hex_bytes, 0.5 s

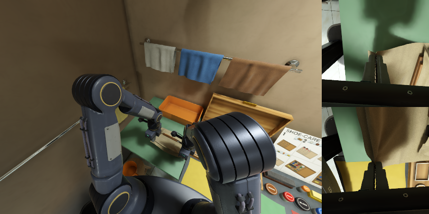R 130 648 239, -6 99 -10, 50 12 86, 2. L -49 643 342, -6 99 -10, 50 12 86, 2. Base. Head 15 45. Camera 736, 0 71 71, 100 0 0

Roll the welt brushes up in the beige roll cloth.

7F09E65CB8EE805802F927EE9FC5BA8EF8197FBF7B800800800800800
